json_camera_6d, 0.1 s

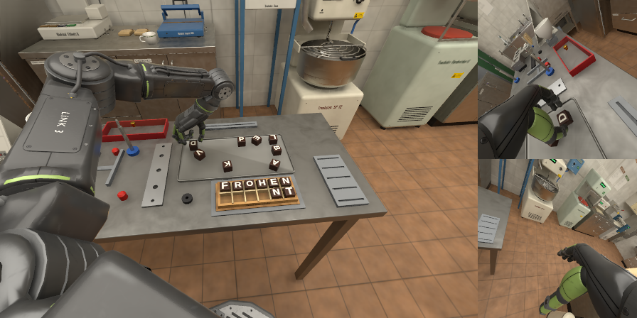R 533 49 148, 0 69 73, 45 -65 62, 96, tips 15 -12 123, 21 106 124, 4 106 125, -13 107 122, -28 104 102. L -159 -67 675, 0 69 73, 99 -9 9, 37, tips 15 -21 124, 24 -72 126, 7 -73 125, -10 -41 66, -22 -39 59. Base. Head 27 47. Camera 490, 0 -69 -73
{"right": {"position": [0.533, 0.049, 0.148], "rotation": [-0.895, -0.325, 0.307, 0.447, -0.649, 0.616], "gripper": 0.096, "thumb": [0.015, -0.012, 0.123], "index": [0.021, 0.106, 0.124], "middle": [0.004, 0.106, 0.125], "ring": [-0.013, 0.107, 0.122], "little": [-0.028, 0.104, 0.102]}, "left": {"position": [-0.159, -0.067, 0.675], "rotation": [-0.129, -0.720, 0.682, 0.992, -0.092, 0.090], "gripper": 0.037, "thumb": [0.015, -0.021, 0.124], "index": [0.024, -0.072, 0.126], "middle": [0.007, -0.073, 0.125], "ring": [-0.010, -0.041, 0.066], "little": [-0.022, -0.039, 0.059]}, "base": [0.000, 0.000, 0.000], "head": [0.463, 0.812]}

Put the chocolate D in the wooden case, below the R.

{"right": {"position": [0.533, 0.049, 0.148], "rotation": [-0.895, -0.326, 0.306, 0.447, -0.648, 0.616], "gripper": 0.096, "thumb": [0.015, -0.012, 0.123], "index": [0.021, 0.106, 0.124], "middle": [0.004, 0.106, 0.125], "ring": [-0.013, 0.107, 0.122], "little": [-0.028, 0.104, 0.102]}, "left": {"position": [-0.158, -0.060, 0.682], "rotation": [-0.144, -0.721, 0.678, 0.990, -0.106, 0.098], "gripper": 0.037, "thumb": [0.015, -0.021, 0.124], "index": [0.024, -0.072, 0.126], "middle": [0.007, -0.073, 0.125], "ring": [-0.010, -0.041, 0.066], "little": [-0.021, -0.039, 0.059]}, "base": [0.000, 0.000, 0.000], "head": [0.463, 0.812]}
